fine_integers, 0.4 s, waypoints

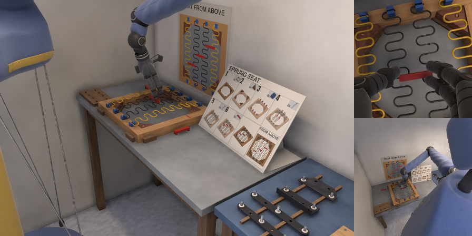R 611 -254 115, 29 -11 -95, -58 -81 -8, 45, tips 0 -34 177, 15 33 178, -15 34 178. Base. Camera -541 -1128 696, 75 49 -45, 55 -84 0
61140,-25395,11523,29365,-9549,4981,4522,0,-3411,17667,1517,3315,17840,-1517,3406,17845,0,0,0

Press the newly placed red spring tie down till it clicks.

61841,-25775,11579,26106,-18148,2692,3528,0,-2821,17601,1517,2711,17774,-1517,2840,17777,3,0,4
